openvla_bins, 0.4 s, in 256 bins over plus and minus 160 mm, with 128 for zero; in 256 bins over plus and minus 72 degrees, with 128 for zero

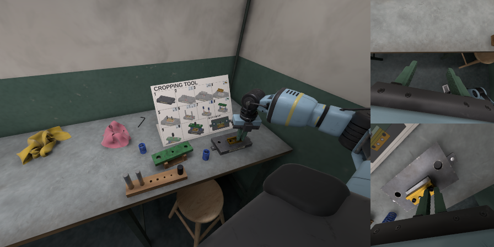R 267 68 685, 0 78 63, 100 4 -5, 10. L -469 283 286, -5 40 92, 99 -6 8, 68. Base. Head -32 39. Camera 546, 0 -78 -63

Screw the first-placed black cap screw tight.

131 127 129 128 73 83 52 128 128 128 128 128 128 157 128 128 128 128 128
